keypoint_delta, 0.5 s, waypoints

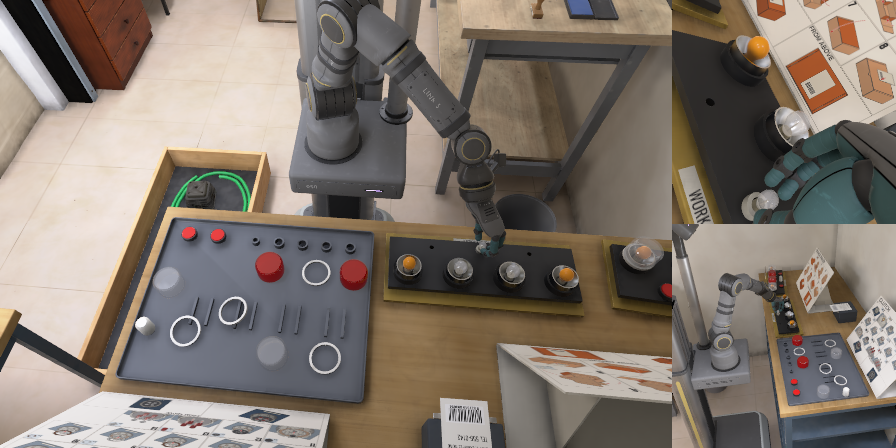R 278 794 474, 0 100 0, 37 0 -93, 17, tips 13 25 104, 20 55 105, 5 55 105. Base. Camera 1735, -2 83 55, 100 3 0

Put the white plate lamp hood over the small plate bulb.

R424458482495500520504500481t500490500i500509500m500509500 B500500500
